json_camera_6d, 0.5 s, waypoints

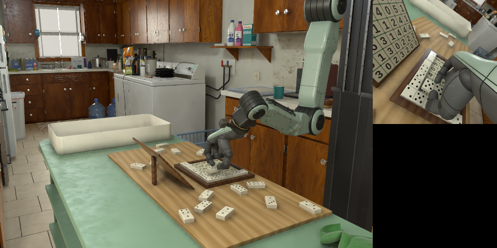R 101 149 1136, -9 99 15, -50 -17 85, 11, tips 23 35 129, 24 75 131, 8 54 76, -13 52 67. Camera 446, 0 -98 -22
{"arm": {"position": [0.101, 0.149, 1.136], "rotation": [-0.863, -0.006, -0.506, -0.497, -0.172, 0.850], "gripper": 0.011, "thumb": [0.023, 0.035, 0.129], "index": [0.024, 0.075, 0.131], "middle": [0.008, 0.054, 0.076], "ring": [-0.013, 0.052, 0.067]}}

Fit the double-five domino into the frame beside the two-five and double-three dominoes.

{"arm": {"position": [0.100, 0.159, 1.139], "rotation": [-0.859, -0.041, -0.511, -0.498, -0.168, 0.851], "gripper": 0.000, "thumb": [0.022, 0.039, 0.127], "index": [0.025, 0.070, 0.129], "middle": [0.008, 0.055, 0.076], "ring": [-0.013, 0.052, 0.067]}}
